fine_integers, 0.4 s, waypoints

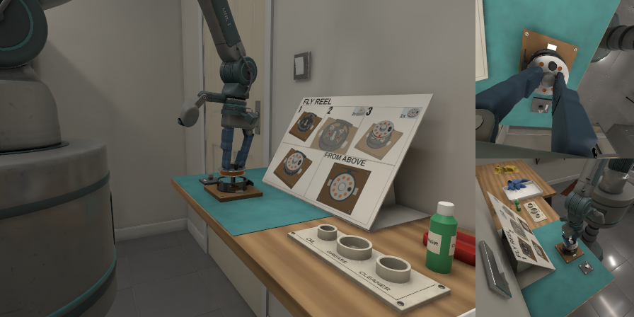R 519 41 83, -12 4 -99, -94 32 13, 23. Base. Camera -20 -566 248, 68 71 -18, 73 -69 0
51932,4081,8333,17832,-24911,-1573,2274,0,0,0

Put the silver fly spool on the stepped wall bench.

49568,-2802,9969,17865,-24911,-1534,0,-2,-3,0
